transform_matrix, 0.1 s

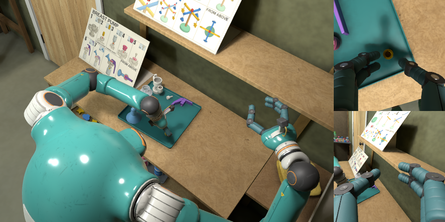R 409 -295 508, 62 79 -7, 77 -57 29, 32, tips 0 -25 145, 12 24 146, -12 24 146. L 413 36 65, 33 -11 -94, -33 -94 0, 33, tips 0 25 145, 12 -24 147, -12 -24 147. Base. Camera -212 -392 1176, 51 35 -79, 62 -78 6
right matrix: -0.186 0.766 0.615 0.409 0.230 -0.575 0.785 -0.295 0.955 0.287 -0.069 0.508; gripper: 0.032; thumb: 0.000 -0.025 0.145; index: 0.012 0.024 0.146; middle: -0.012 0.024 0.146
left matrix: 0.883 -0.333 0.331 0.413 -0.312 -0.943 -0.115 0.036 0.350 -0.002 -0.937 0.065; gripper: 0.033; thumb: 0.000 0.025 0.145; index: 0.012 -0.024 0.147; middle: -0.012 -0.024 0.147
base: 0.000 0.000 0.000

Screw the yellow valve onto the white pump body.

right matrix: -0.185 0.766 0.615 0.409 0.230 -0.575 0.785 -0.295 0.955 0.287 -0.069 0.508; gripper: 0.033; index: 0.012 0.025 0.146; middle: -0.012 0.025 0.146
left matrix: 0.883 -0.332 0.331 0.417 -0.312 -0.943 -0.116 0.036 0.351 -0.001 -0.937 0.059; index: 0.012 -0.025 0.146; middle: -0.012 -0.025 0.146
